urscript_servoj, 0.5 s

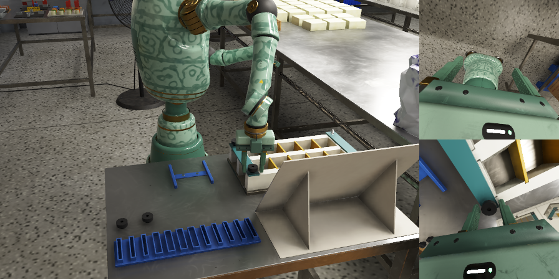R joints -54 122 -56 84 42 43 156, 122 -695 888, 0 0 -100, 97 -24 0, 42. L joints 28 -6 -38 87 63 -139 94, 412 13 836, 0 0 -100, 0 -100 0, 110. Torso joints 377. Base. Camera -263 -1676 1545, 22 86 -47, 97 -24 1
servoj([-0.9509, 2.1337, -0.9827, 1.4611, 0.7323, 0.7515, 2.7179]) # right
rq_move(158) # right
servoj([0.4896, -0.0988, -0.6647, 1.5192, 1.1055, -2.4238, 1.6377]) # left
rq_move(0) # left
set_torso([0.377])
set_base([0.000, 0.000, 0.0000])

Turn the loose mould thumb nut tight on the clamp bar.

servoj([-0.7088, 2.0586, -1.0197, 1.4620, 0.4319, 0.6242, 2.0048]) # right
